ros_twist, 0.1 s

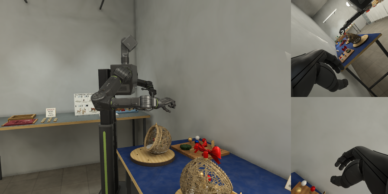R 401 -413 277, 51 49 -71, 61 38 69, 22, tips 13 22 105, 20 57 106, 5 57 105, -9 34 55, -18 33 50. L 236 331 267, 14 -39 -91, -31 85 -42, 22, tips 12 -22 104, 20 -56 106, 5 -57 105, -8 -34 56, -18 -33 50. Base. Camera 372 -1632 473, -10 99 -10, 99 10 -2

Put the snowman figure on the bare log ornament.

right_twist: {linear: {x: 0.017, y: 0.001, z: -0.006}, angular: {x: 0.00, y: 0.00, z: 0.00}}
right_gripper: {position: 0.022}
right_thumb: {thumb_x: 0.000, thumb_y: 0.000, thumb_z: 0.000}
right_index: {index_x: 0.000, index_y: 0.000, index_z: 0.000}
right_middle: {middle_x: 0.000, middle_y: 0.000, middle_z: 0.000}
right_ring: {ring_x: 0.000, ring_y: 0.000, ring_z: 0.000}
right_little: {little_x: 0.000, little_y: 0.000, little_z: 0.000}
left_twist: {linear: {x: 0.017, y: 0.001, z: -0.004}, angular: {x: 0.00, y: 0.00, z: 0.00}}
left_gripper: {position: 0.022}
left_thumb: {thumb_x: 0.000, thumb_y: 0.000, thumb_z: 0.000}
left_index: {index_x: 0.000, index_y: 0.000, index_z: 0.000}
left_middle: {middle_x: 0.000, middle_y: 0.000, middle_z: 0.000}
left_ring: {ring_x: 0.000, ring_y: 0.000, ring_z: 0.000}
left_little: {little_x: 0.000, little_y: 0.000, little_z: 0.000}
cmd_vel: {linear: {x: 0.000, y: 0.000}, angular: {z: 0.00}}
